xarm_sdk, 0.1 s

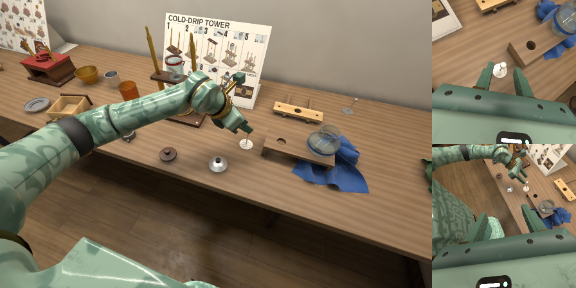R 360 -186 1230, 19 71 -68, 96 -26 -1, 69. L 576 89 910, 46 -46 -76, -70 -71 0, 40. Base. Camera 152 26 1330, 59 22 -78, 35 -94 0
right.set_servo_cartesian([359.6, -185.7, 1230.1, -179.4, -47.4, 74.3])
right.set_gripper_position(530)
left.set_servo_cartesian([575.8, 88.7, 910.2, 179.7, -40.7, -44.3])
left.set_gripper_position(308)
base.move(0.0, 0.0, 0.0)

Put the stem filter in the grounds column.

right.set_servo_cartesian([359.8, -186.0, 1229.9, -179.4, -47.3, 74.2])
left.set_servo_cartesian([578.4, 86.9, 906.5, 179.7, -40.7, -44.3])
base.move(-0.1, -0.1, 0.0)
